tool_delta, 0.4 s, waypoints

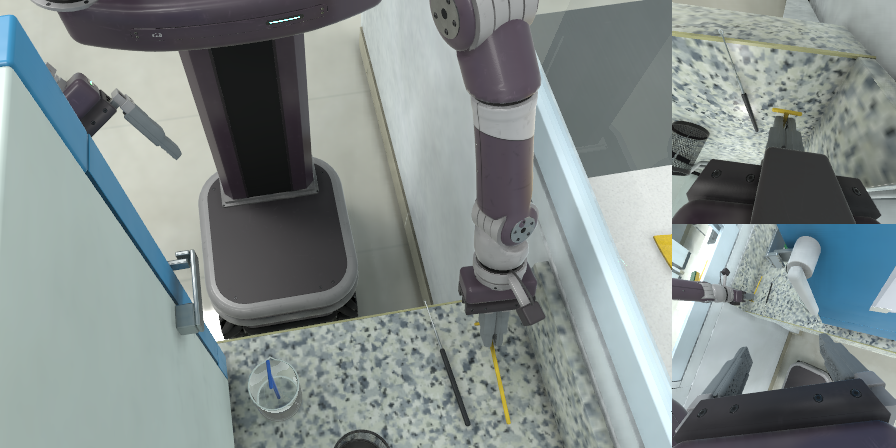R -227 621 367, 61 73 -30, -71 33 -63, 94. L 229 904 270, 8 91 -42, 99 -4 11, 5. Camera 964, 0 89 45, 100 0 0

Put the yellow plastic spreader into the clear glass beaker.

R500501500 L484471482486508546495
